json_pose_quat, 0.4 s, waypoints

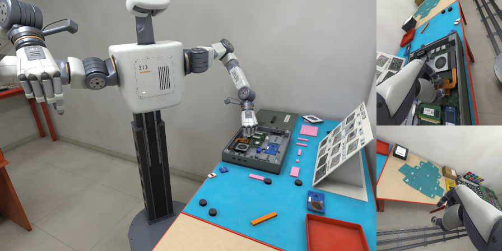R 461 -341 453, 0 0 -100, 98 18 0, 15, tips 15 25 125, 15 68 125, 6 43 74, -10 41 66, -22 39 60. L 196 417 52, 0 0 -100, -88 48 0, 1, tips 14 -34 124, 16 -56 124, 6 -44 71, -10 -40 63, -21 -39 57. Base. Camera 1072 -279 628, -83 37 -41, 42 91 -5
{"right": {"position": [0.461, -0.341, 0.453], "rotation": [0.000, -0.641, -0.767, 0.000], "gripper": 0.015, "thumb": [0.015, 0.025, 0.125], "index": [0.015, 0.068, 0.125], "middle": [0.006, 0.043, 0.074], "ring": [-0.010, 0.041, 0.066], "little": [-0.022, 0.039, 0.060]}, "left": {"position": [0.196, 0.417, 0.052], "rotation": [0.001, 0.510, -0.860, 0.000], "gripper": 0.001, "thumb": [0.014, -0.034, 0.124], "index": [0.016, -0.056, 0.124], "middle": [0.006, -0.044, 0.071], "ring": [-0.010, -0.040, 0.063], "little": [-0.021, -0.039, 0.057]}, "base": [0.000, 0.000, 0.000]}

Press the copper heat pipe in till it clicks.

{"right": {"position": [0.460, -0.340, 0.453], "thumb": [0.015, 0.026, 0.125], "middle": [0.006, 0.043, 0.075], "little": [-0.021, 0.039, 0.060]}, "left": {"position": [0.195, 0.417, 0.059], "rotation": [0.001, 0.510, -0.860, 0.001], "gripper": 0.004, "thumb": [0.014, -0.031, 0.124], "index": [0.015, -0.059, 0.124], "ring": [-0.010, -0.041, 0.063], "little": [-0.020, -0.039, 0.056]}, "base": [0.000, 0.000, 0.001]}
